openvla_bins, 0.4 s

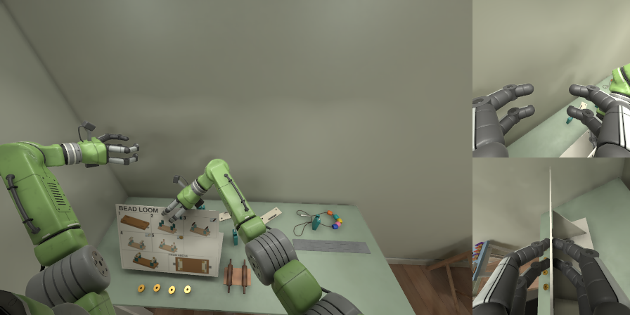R -251 215 663, -73 66 17, 6 -19 98, 0, tips 19 -6 146, 18 7 146, -18 7 146, -18 -7 146. L -359 -37 617, 56 -16 81, 79 40 -46, 49, tips 19 32 132, 18 -33 132, -18 -33 132, -18 32 132. Base. Camera 846, 0 -76 -65

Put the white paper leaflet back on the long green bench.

129 127 129 128 128 128 1 128 128 128 128 128 128 128 128 128 128 128 128 128 128 128 128 128 128 100 128 128 128 128 128 128 128 128 128 128 128 128 128 128 128
